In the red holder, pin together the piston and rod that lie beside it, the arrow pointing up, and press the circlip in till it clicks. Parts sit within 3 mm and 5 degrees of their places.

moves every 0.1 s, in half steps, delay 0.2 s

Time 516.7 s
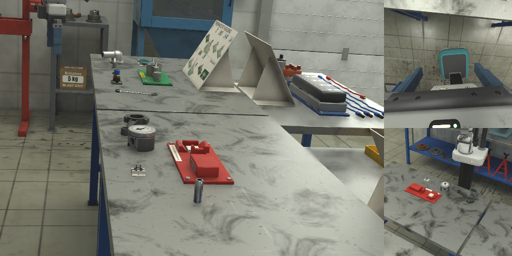C516 R410572669501600500535499406110e334481626

hold
B502500503
B509500512
B518500526
B527501542
R502502504 B535501557
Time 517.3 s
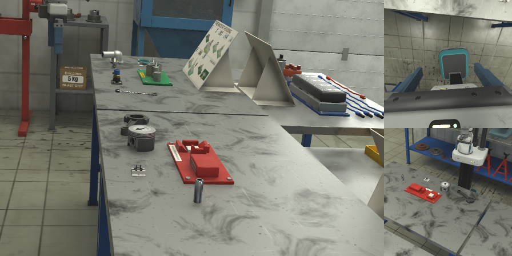C516 R412572671501600500537500407110e337481628

B542503570
R499500503 B548504582
B551504589
B553506596
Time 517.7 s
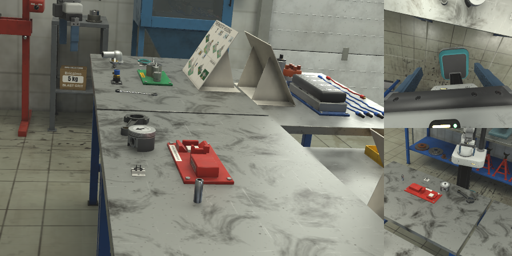C516 R420572694501600500550499413110e350481638

R498500501 B553508598
B550508595
R500500500 B545509586
B540512569
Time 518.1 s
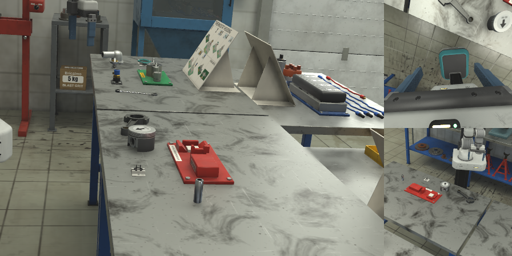C516 R420572723501600500568499427110e364481653

B533514548
B523513535
R499496489 B515516513
R502498495
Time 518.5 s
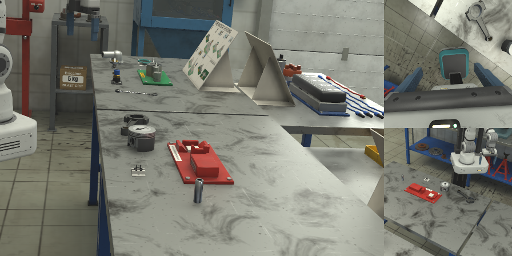C516 R416572741501600500578499438110e373481664

hold
hold
hold
hold
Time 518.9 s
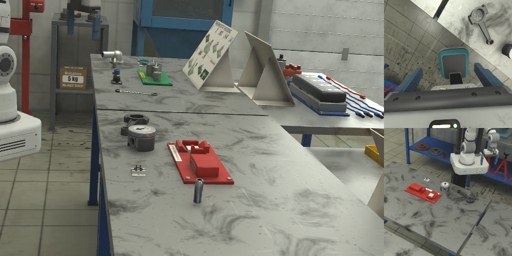C516 R418572741501600500578499437110e374481665

hold
R511508486502502499496 B500500500
R522518468504504495500
R539530441510506493500
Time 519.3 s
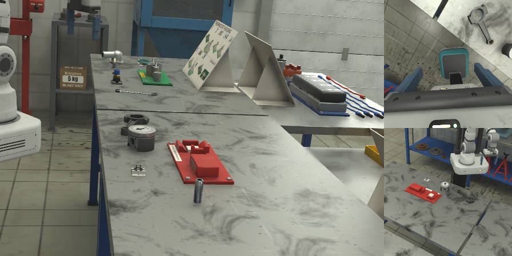C516 R418573740501600500577499437110e373481665

R553540423512508489500
R564548411514510488500
R566552405513510486500
R568552402513510486500
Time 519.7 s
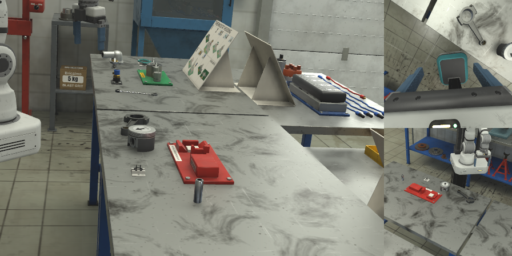C516 R428581726507599508574500433106e370480658

R568552402512510485500
R568552402512510485500
R569552403512510485500
R567550407512510485500
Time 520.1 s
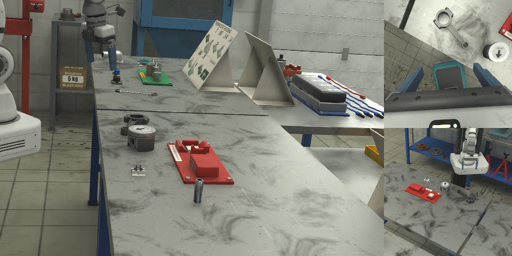C516 R442591706517597517569501428106e368480656

R564548411511508486500
R556542421509508486500
R553538432507506487500
R548538441506506490500
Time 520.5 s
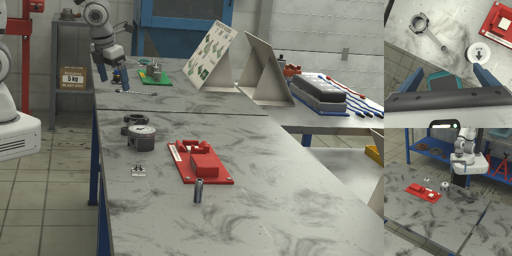C516 R456602686528593524564501423106e375480658

R547542447505504493500
R550548454502504495500
R552554462500502496500
R544548473
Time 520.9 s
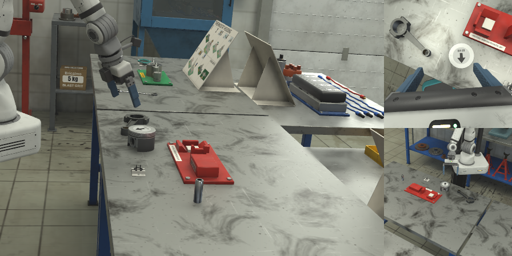C516 R465611676532591526562500422106e389482658

R534536483
R518518491
hold
hold
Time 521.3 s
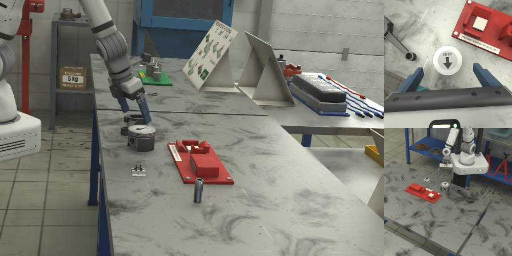C516 R471617672533591526562500422106e401486657

hold
hold
R496512502502502499500
R496526505
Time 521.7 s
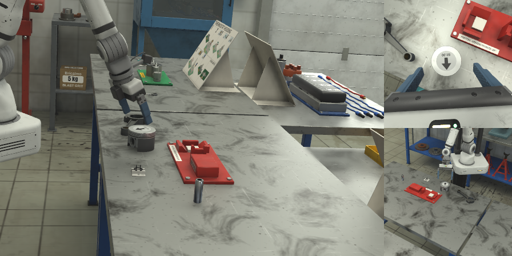C516 R471617672533591526562500422106e401486657

R501538506
R509540509
R512538510
R512532510499502498500
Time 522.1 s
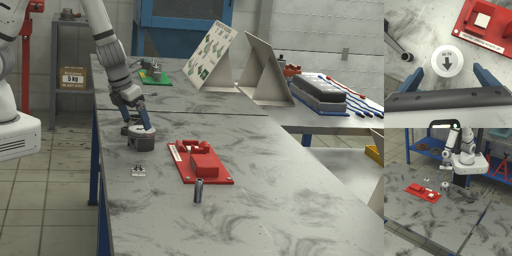C516 R471625674533591526562500421106e408488658

R511530508
R511528508
R513528507
R511528508
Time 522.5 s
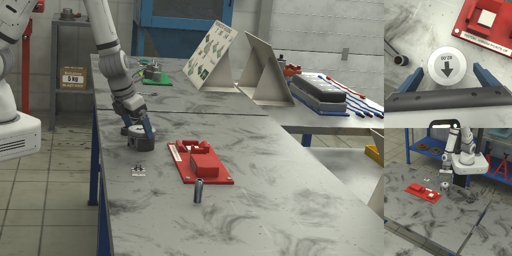C516 R474631676533591526561500421106e416492659

R511528508
R510524506
R506514503
hold
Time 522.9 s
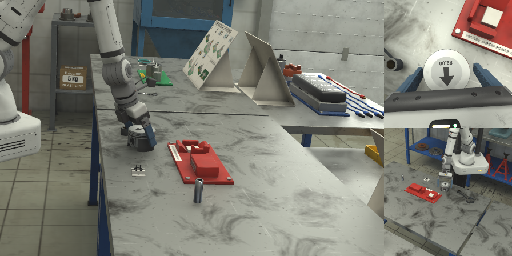C516 R476637677533591526561500421106e423496660

hold
hold
hold
R500500500500500500460
R500500500500500500460
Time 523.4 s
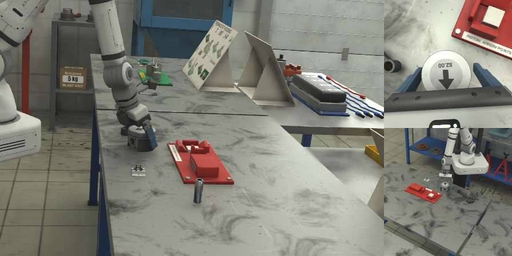C516 R476637677533591526561500421106e423496660

R500500500500500500460
hold
R500500500500500500460
R500500500500500500460
R500500500500500500490
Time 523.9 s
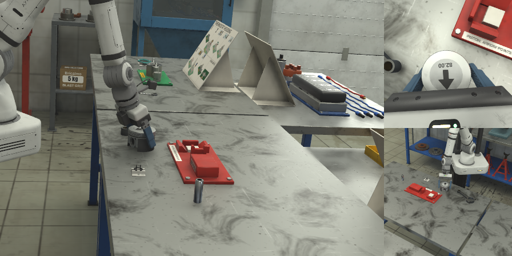C516 R476637677533591526561500421082e423496660

R500500500500500500490
R500490500500500500490
R500476500
R498460501
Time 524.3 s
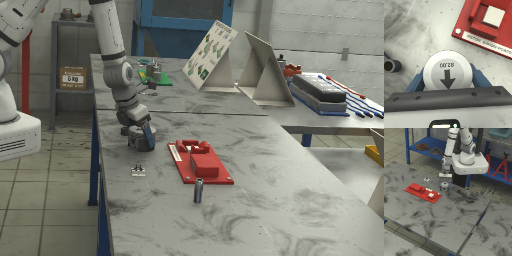C516 R476637677533591526561500421082e423496660

R497452499
R497454499501498502500
R500462500499498503500
R501470502497496504500
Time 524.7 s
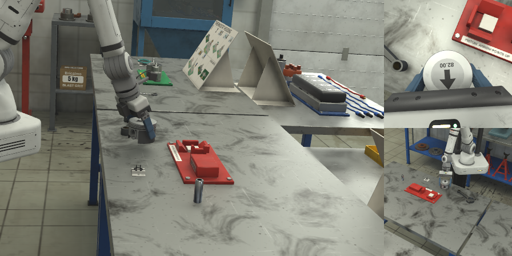C516 R476627677533591526562500421082e415491660

R503476501497496504500
R502478499497496506500
R504480498495496507500
R504482498495494507500
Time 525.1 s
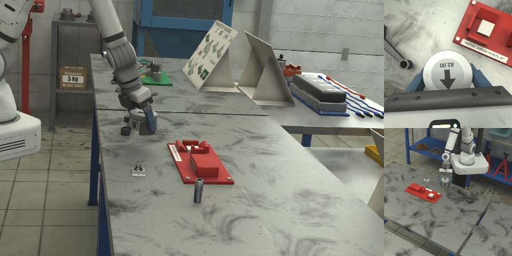C516 R476623677529592525564500423082e410489660

R504482500493492508500
R505482497491492509500
R508480498489490510500
R510480497487488514500
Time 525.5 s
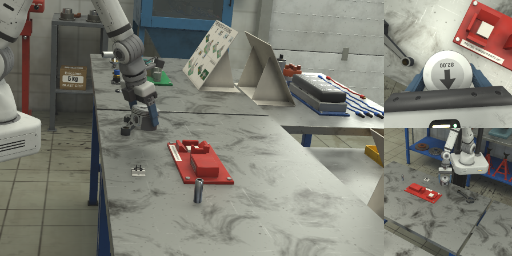C516 R478620677524595522567500426082e409489660

R515480494482484518500
R521482493473478523500
R528482492466472526500
R534482492458466528500
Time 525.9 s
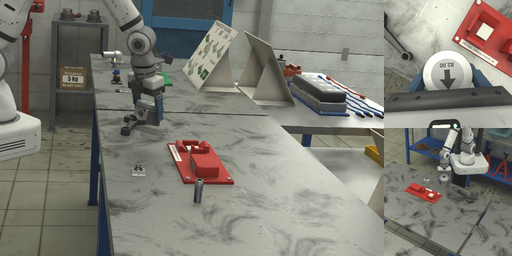C516 R481615676508599509577500436082e412490662

R540484491450462530500
R546486490445458528500
R549486490444458527500
R551486489441458521500
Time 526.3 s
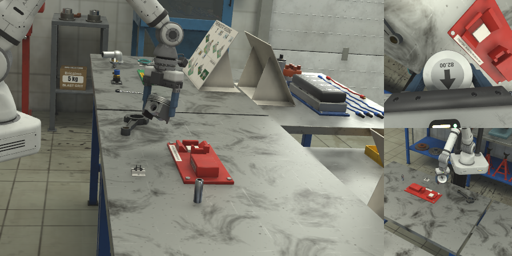C516 R489613675491597479590499456082e423497670

R551484489439458518500
R554486490438456514500
R556488491438456510500
R557496493438458503500
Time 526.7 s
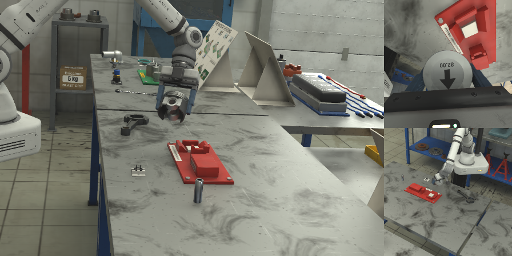C516 R501610672493575434599499489082e434509682

R558508495439458500500
R548530498450466499500
R529556499468478499500
R511568499486490498500
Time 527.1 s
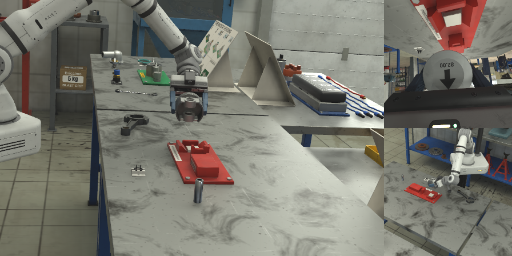C516 R512613671514544412599499515082e442522692

R502560499
R500540500
R497518499
hold
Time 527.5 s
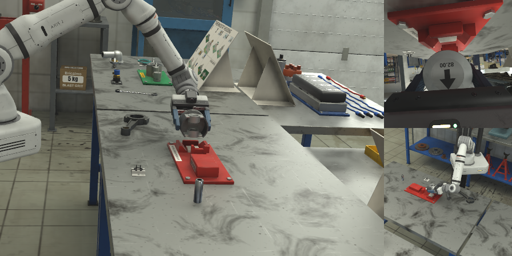C516 R513623671516541410598499517082e447531696

hold
hold
R501500502500498500500
R504504503501498502500
R505506504503498501500
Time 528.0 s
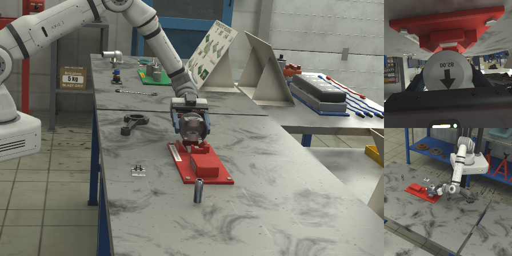C516 R513624671517542411598499518082e447531696

R506508503503498501500
R504508503503498501500
R503508501
R500508500
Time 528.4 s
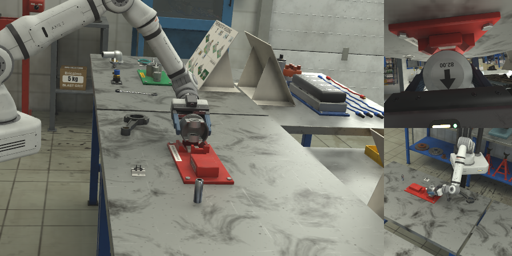C516 R514626672517543412598500519082e447532696

R500508500
R498508501
R500508500
R500508500
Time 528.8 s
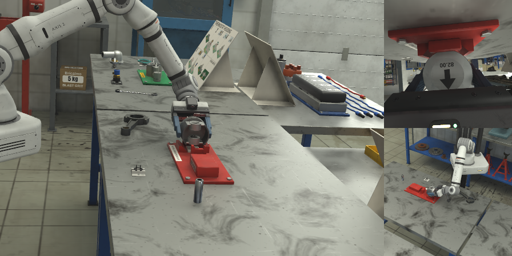C516 R514628672517543412598500519082e448533696

R500508500
R498508501
R498508501
hold
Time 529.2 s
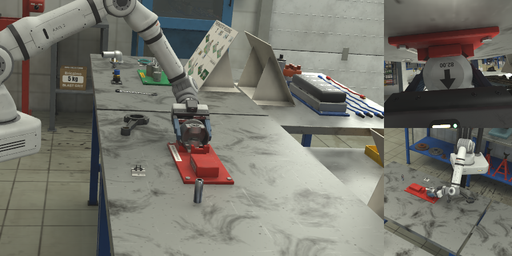C516 R514630672517543412598500519082e449535697

R500502500
hold
hold
R500498500
hold
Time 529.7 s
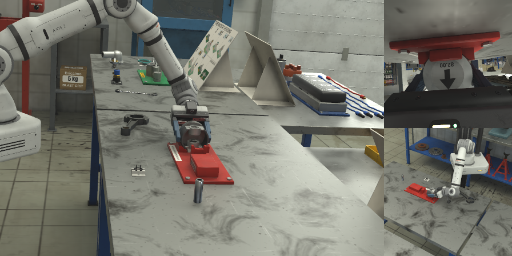C516 R514631672517544412598500519082e449535697

hold
hold
R500500500500500500518
hold
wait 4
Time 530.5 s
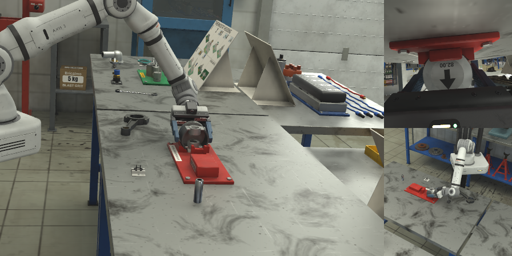C516 R514631672517544412598500519100e449535697

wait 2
R496492518
R492482538
R487468565
R481460582502500499500
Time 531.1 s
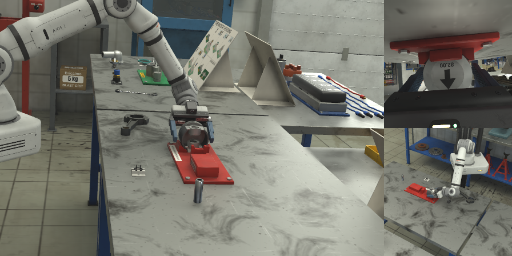C516 R514629676518544412598500519100e448535698

R473458588510502502500
R462460587520506503460
R444468583537512506460
R429476580556518507460
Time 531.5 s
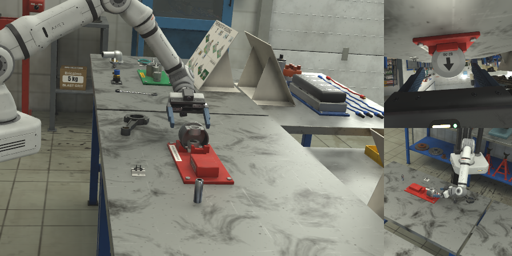C516 R510622691517547413598500519100e441530705

R419480574569520507460
R416482568574522504465
R416482568576522503500
R418482572575524502500
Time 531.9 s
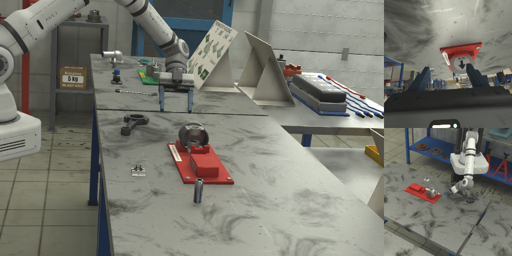C516 R493617708504581442600499505063e430513700

R419488574572522499500
R418500572565520496500
R427522563547514496500
R438542550528510497500
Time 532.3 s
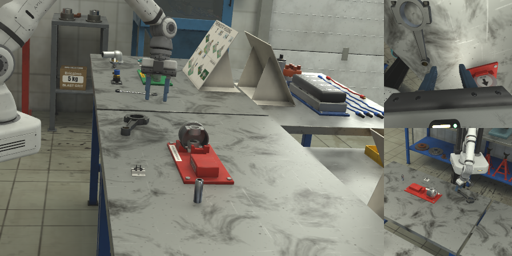C516 R476615723499599487599499489046e416498690

R455550535513506500500
R468540521
R484522508
R495508503
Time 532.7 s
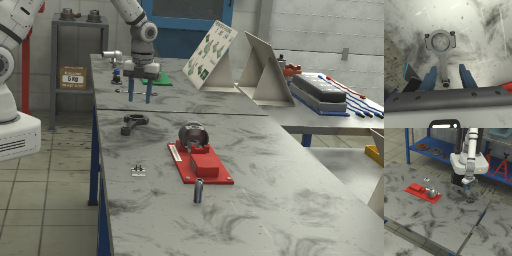C516 R466623731500600500599500485046e414498691

hold
hold
R496522497500498500500
R495546496
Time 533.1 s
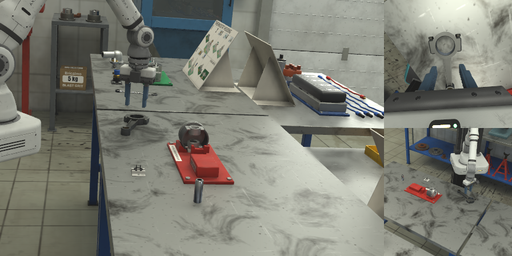C516 R465624731500600500599500484046e414498692

R496564497
R499566498
R497556499
R499538498
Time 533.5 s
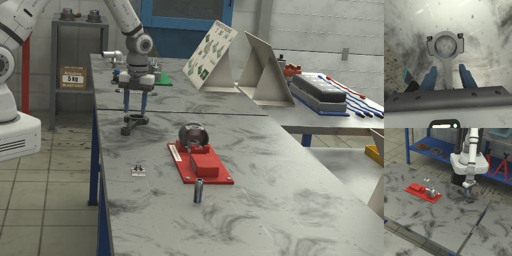C516 R465634731500600500599500485046e419503696

R500518500
hold
R500500500
hold
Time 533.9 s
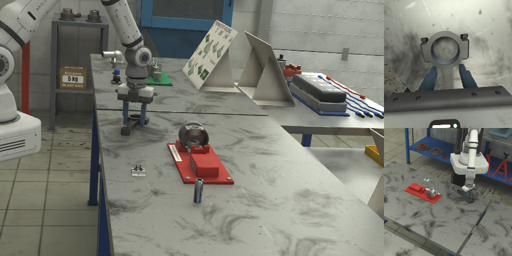C516 R464641731500600500599500485046e422506698

R499500498500500500460
R500500500500500500460
R500500500500500500460
R500500500500500500460
R499500498500500500467
hold
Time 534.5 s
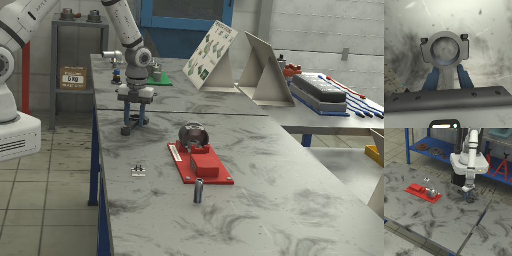C516 R464641731500600500599500485029e422506698

R500496500
R500480500
R500456500
R500420500
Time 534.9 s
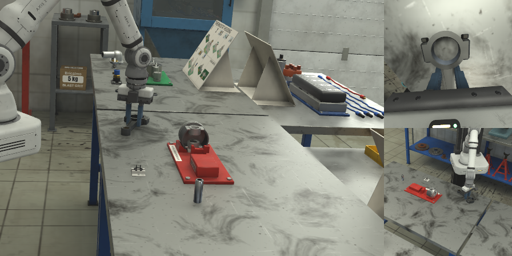C516 R464639731500600500599500485025e421505697

R502394495500504500500
R511388478500518500500
R524400456500534500500
R539430432502552499500
